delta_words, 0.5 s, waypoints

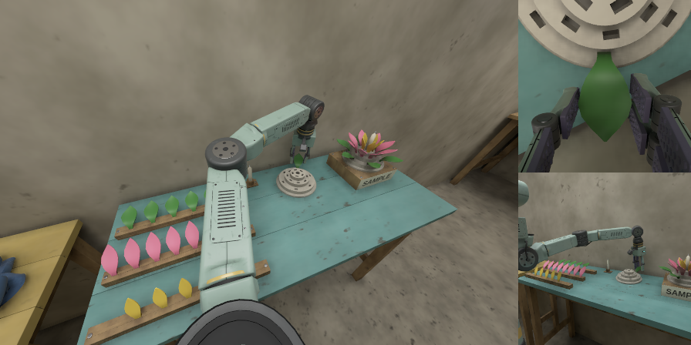R 178 461 631, 1 99 16, -98 -2 20, 44. Base. Camera 1349, 0 65 76, 100 0 0

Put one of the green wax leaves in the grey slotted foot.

R down 6 open 8 B499500500
